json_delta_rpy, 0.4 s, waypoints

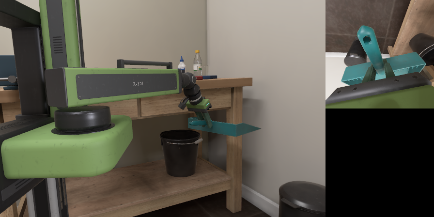R 455 518 788, 37 35 -86, -70 72 -1, 26. Camera 290 -577 1031, -4 99 -14, 100 4 -4

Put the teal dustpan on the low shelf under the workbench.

{"arm": {"position": {"x": -2.9, "y": -4.0, "z": -100.4}, "rotation": {"roll": -0.7, "pitch": 0.7, "yaw": 0.0}, "grip": 0.00}}
